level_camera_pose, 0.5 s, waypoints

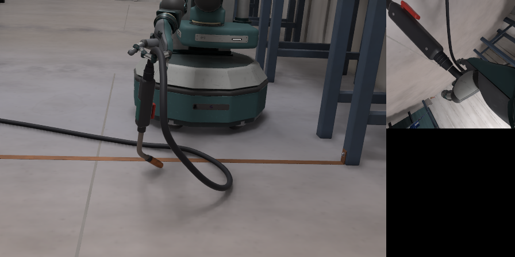R -128 257 1246, -74 22 -64, 66 47 -59, 46, tips 14 27 124, 25 138 104, 5 36 99. Base. Camera 652, 2 33 94, 100 -6 0
R468564562426522436566547441046t500500500i500500500m500500500 B500500500

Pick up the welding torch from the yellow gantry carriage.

R468564561426522436566547441044t500501500i500501499m500498497
